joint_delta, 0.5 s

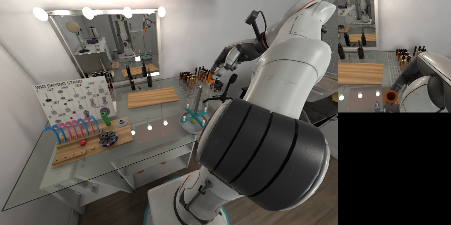R joints 59 -8 90 14 96 -55, 441 -259 386, 21 44 -87, 91 -41 1, 11, tips 22 44 176, 23 89 178, 10 64 89, -14 61 79, -31 60 72. Torso joints 317. Base. Camera 18 127 632, 68 -25 -69, -34 -94 0

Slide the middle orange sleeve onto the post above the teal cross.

R487491510503491516489t504531489i504470489m500500500r500500500l501500500 B500500500
